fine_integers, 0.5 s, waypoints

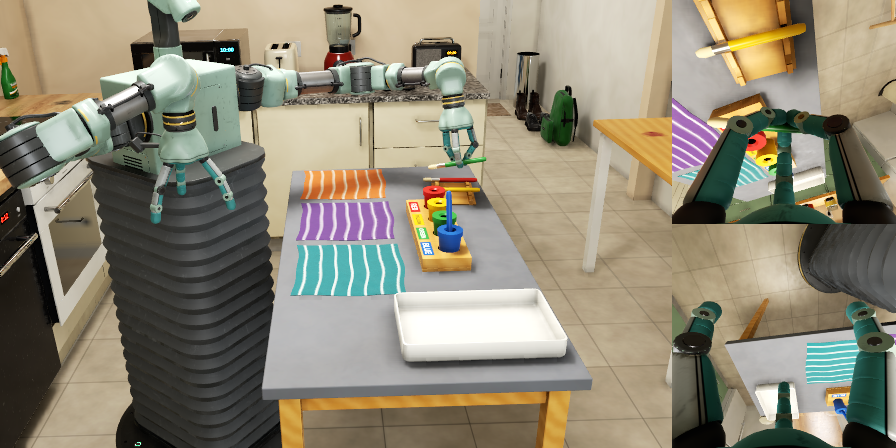R 342 -248 252, 0 0 -100, 0 100 0, 142, tips 0 -82 147, 71 41 147, -71 41 147. L 506 564 131, 23 -10 -97, 63 78 7, 7, tips 0 11 144, 7 0 144, -16 -8 146. Base. Camera 1314 -1033 739, -56 72 -41, 80 60 -3
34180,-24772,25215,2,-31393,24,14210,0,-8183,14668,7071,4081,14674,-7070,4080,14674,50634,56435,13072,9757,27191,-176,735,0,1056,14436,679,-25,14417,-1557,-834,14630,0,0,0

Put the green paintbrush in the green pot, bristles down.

34200,-24782,25206,0,-31398,14,14210,0,-8180,14669,7068,4079,14675,-7068,4078,14675,53309,52266,17491,11710,22863,-445,0,0,447,14127,-450,212,13823,-156,65,13930,3,-7,-1
